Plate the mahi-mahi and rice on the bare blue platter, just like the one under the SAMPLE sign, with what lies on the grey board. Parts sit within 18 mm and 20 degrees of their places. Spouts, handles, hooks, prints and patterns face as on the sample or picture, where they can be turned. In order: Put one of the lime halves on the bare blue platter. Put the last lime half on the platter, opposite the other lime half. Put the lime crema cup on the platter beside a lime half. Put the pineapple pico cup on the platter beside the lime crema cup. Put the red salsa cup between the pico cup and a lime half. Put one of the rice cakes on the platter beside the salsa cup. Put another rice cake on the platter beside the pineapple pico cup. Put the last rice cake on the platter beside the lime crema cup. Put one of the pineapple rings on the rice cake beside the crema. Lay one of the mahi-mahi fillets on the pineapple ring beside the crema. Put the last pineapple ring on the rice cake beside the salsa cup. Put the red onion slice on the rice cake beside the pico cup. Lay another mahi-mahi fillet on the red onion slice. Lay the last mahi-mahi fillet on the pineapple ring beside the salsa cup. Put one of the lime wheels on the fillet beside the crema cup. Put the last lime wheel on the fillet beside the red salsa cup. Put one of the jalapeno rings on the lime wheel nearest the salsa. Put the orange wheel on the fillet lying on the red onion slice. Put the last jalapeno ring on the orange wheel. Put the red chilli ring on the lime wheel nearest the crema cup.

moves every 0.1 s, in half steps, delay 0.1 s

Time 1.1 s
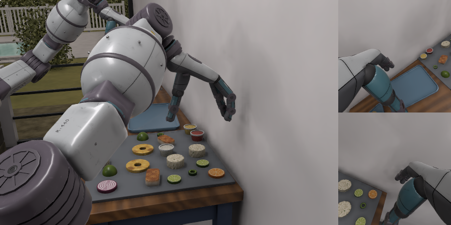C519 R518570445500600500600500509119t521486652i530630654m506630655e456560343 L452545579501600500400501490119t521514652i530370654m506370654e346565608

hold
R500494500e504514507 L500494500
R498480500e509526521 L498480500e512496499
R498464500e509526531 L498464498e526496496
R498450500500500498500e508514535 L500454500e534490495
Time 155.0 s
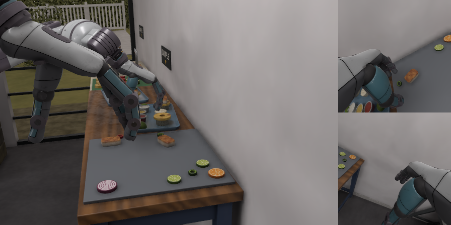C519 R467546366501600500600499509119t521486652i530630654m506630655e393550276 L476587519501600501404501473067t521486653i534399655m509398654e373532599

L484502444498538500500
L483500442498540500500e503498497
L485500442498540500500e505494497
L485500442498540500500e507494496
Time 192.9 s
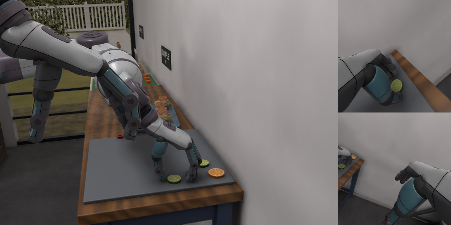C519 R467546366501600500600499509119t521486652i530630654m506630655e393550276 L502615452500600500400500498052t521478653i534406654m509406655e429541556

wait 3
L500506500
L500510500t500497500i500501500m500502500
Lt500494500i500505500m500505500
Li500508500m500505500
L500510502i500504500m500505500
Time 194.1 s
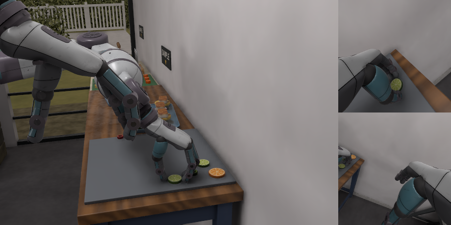C519 R467546366501600500600499509119t521486652i530630654m506630655e393550276 L502616452500600500400500498038t521474654i534415654m509415655e428542556

Lt501497499i500499500m500501500
hold
hold
Lm500501500
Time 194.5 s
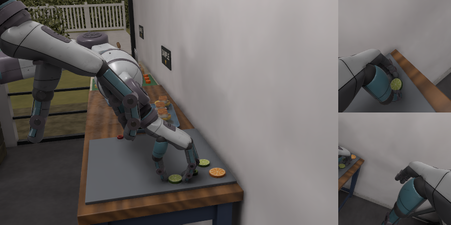C519 R467546366501600500600499509119t521486652i530630654m506630655e393550276 L502616452500600500400500498037t521472653i534415654m509415654e428542556

Lt500498500
L500508500i500501500
L500502500
L500496500
L502490500
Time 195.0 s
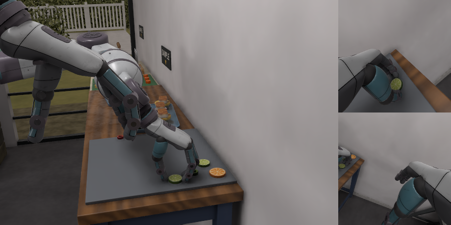C519 R467546366501600500600499509119t521486652i530630654m506630655e393550276 L502616452500600500400500498036t521472653i534415654m509416655e428542556

L500484500
L500476500
L500470500
L500462500
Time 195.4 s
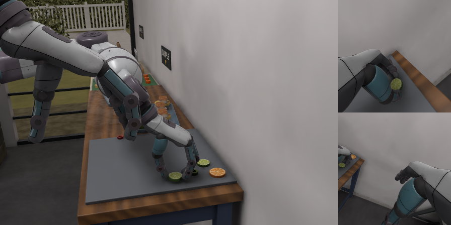C519 R467546366501600500600499509119t521486652i530630654m506630655e393550276 L502613452500600500400500498036t521472653i534416654m509416655e428540556

L500462500e496474501
L500476500
L500492500
hold
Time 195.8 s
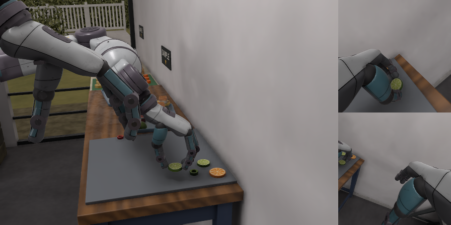C519 R467546366501600500600499509119t521486652i530630654m506630655e393550276 L502606452501600500400501498036t521471653i534416654m509416655e427536557

hold
L500500500
L500498500
L500486500
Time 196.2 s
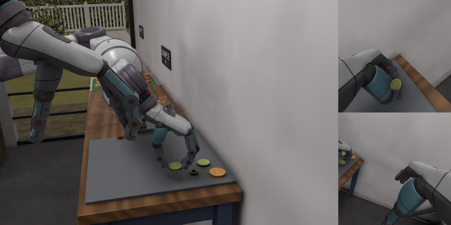C519 R467546366501600500600499509119t521486652i530630654m506630655e393550276 L502606452500600500400500498036t521471653i534416654m509416655e427536557

L498470502
L498452511500498500500
L497440523e483466514
L497436550500496500500
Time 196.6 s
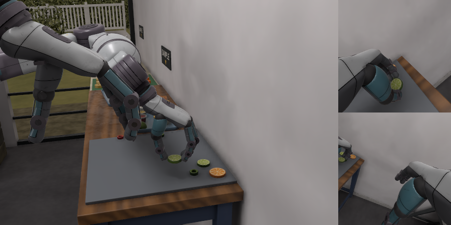C519 R467546366501600500600499509119t521486652i530630654m506630655e393550276 L502598454501600500400501497036t521471653i534416654m509416655e427534557

L494440577
L492458604500496500500e438492571
L490478621e425500580
L488492630500496502500e420510581
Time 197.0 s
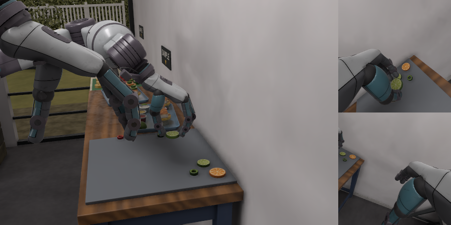C519 R467546366501600500600499509119t521486652i530630654m506630655e393550276 L501587471501600500400501495036t521471653i534416654m509416655e417529568

L488498630500496502500e418518575
L489498627500496500500e415512570
L489500627500496500500e416518564
L489498627500496500500e416518557
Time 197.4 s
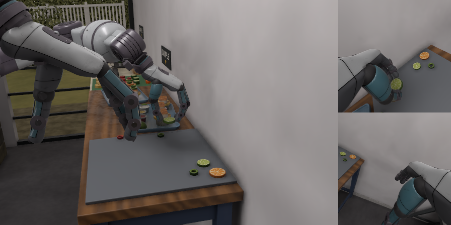C519 R467546366501600500600499509119t521486652i530630654m506630655e393550276 L498587499501600500400501492036t521471653i534416654m509416655e399532585

L488504630500496502500e419522551
L489500629500496502500e422518544
L489500629e423520540
L489500627502496500500e424518535
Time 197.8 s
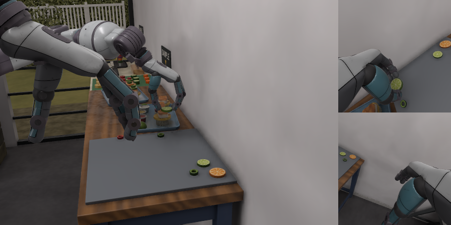C519 R467546366501600500600499509119t521486652i530630654m506630655e393550276 L496587527500600500401500489036t521471653i534416654m509416655e382536596

L489500627502496500500e429518530
L489500627500496500500e432514525
L489498627500496500500e435516522
L488500630500496500500e442514517
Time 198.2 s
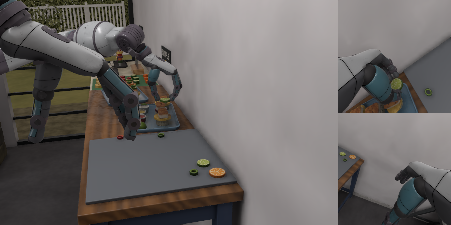C519 R467546366501600500600499509119t521486652i530630654m506630655e393550276 L493587554500600500401500487036t521471653i534416654m509416655e366540603

L489500627500496500500e448516515
L487500628502496500500e454516512
L483500627502496500500e455510510
L478502626500496500500e461512509
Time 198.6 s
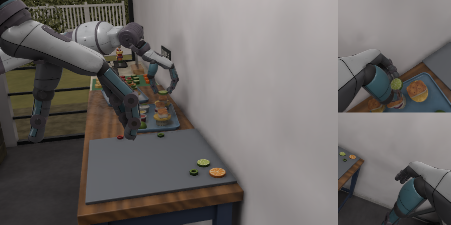C519 R467546366501600500600499509119t521486652i530630654m506630655e393550276 L490587581500600500401501484036t521471653i534416654m509416655e355543606

L480504623500496500500e464510506
L488514613502496500500e479508505
L497524597e490506502
L502536567
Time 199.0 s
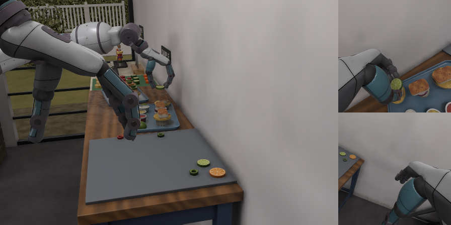C519 R467546366501600500600499509119t521486652i530630654m506630655e393550276 L487588607501600500402501482035t521471653i534416654m509416655e348545607

L505544542
L506538517
L503526505500500500500
L502514498
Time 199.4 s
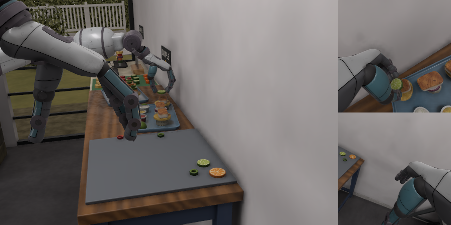C519 R467546366501600500600499509119t521486652i530630654m506630655e393550276 L488596615501600501402501481035t521471653i534416654m509416655e348547607

L500506498
hold
L500498500
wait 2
L500508500
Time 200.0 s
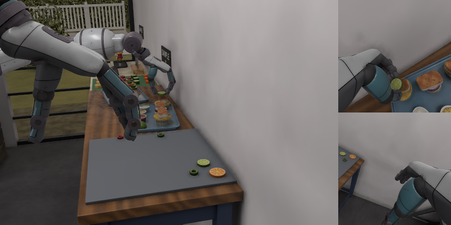C519 R467546366501600500600499509119t521486652i530630654m506630655e393550276 L488598615500600500402501481035t521471653i534416654m509416655e348547607

L502516500
L502518500
L500512500
L500508500t500499500
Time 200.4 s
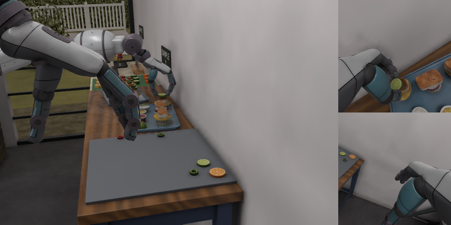C519 R467546366501600500600499509119t521486652i530630654m506630655e393550276 L488600614501600500402501481035t521471653i534416654m509416655e348547607

Lt500501500m500499500
L500502500i500499500
Lt500502500i500498500m500498500
Li500498500
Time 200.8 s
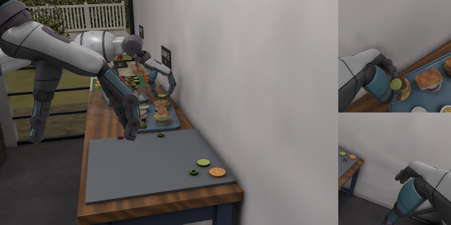C519 R467546366501600500600499509119t521486652i530630654m506630655e393550276 L488601615501600500402501481037t521472653i534415654m509415655e348548607

Lt500504500i500494500m500494500
Lt500504500i500494500m500493500
L500496500t500501500i500497500m500497500
L498488500t500503500i500496500m500497500
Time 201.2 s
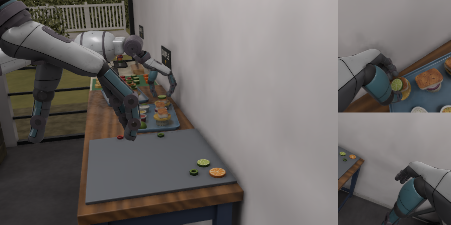C519 R467546366501600500600499509119t521486652i530630654m506630655e393550276 L488601615500600501402501481046t521476653i534410654m509409655e348548607

L497474497
L494460489
L494450473500498500500m500499500
L495448448500496500500
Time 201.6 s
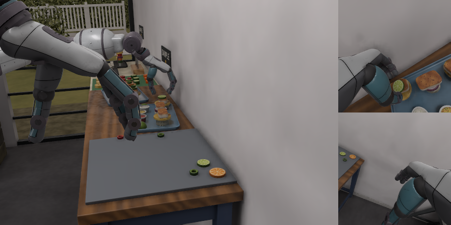C519 R467546366501600500600499509119t521486652i530630654m506630655e393550276 L487596614501600500402501481052t521478653i534406654m509406655e348547607

Re500500498 L501456420498492500500e504486499
L510472395498490500500e518484496
L517486384498488500500e529482494
L525496380498488500500
